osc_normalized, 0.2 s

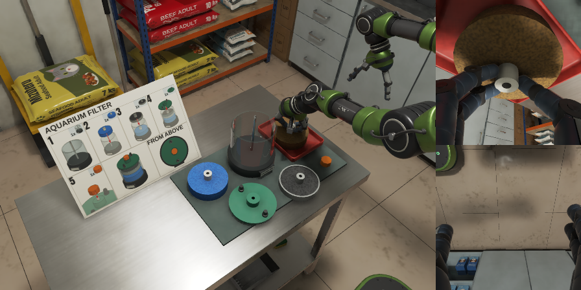R 606 -312 138, 0 0 -100, 100 0 0, 126, tips 0 -75 146, 12 74 147, -12 74 147. L 690 -3 73, 18 -31 -93, 86 51 0, 17, tips 0 17 145, 12 -19 146, -12 -15 146. Base. Camera 165 779 966, 51 -44 -74, -65 -76 0

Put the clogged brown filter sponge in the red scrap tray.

[0.000, 0.000, 0.000, 0.000, 0.000, 0.000, -1.00, 0.000, 0.000, 0.000, 0.000, 0.000, 0.000, 0.000, 0.000, 0.000, 0.000, 0.000, 0.000, 0.000, 0.000, 0.000, 0.97, 0.000, 0.000, 0.000, 0.000, 0.000, 0.000, 0.000, 0.000, 0.000, 0.000, 0.000, 0.000]
